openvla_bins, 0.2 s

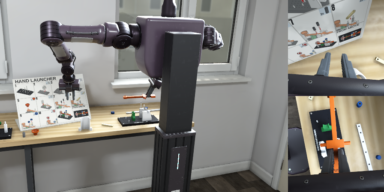R 26 -8 1825, -45 85 29, -22 -42 88, 9. L -428 10 1695, -9 77 63, 99 1 13, 23. Base. Camera 709, 5 -95 -30

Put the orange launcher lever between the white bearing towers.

137 145 131 131 112 126 0 128 128 128 128 128 128 54 128 128 128
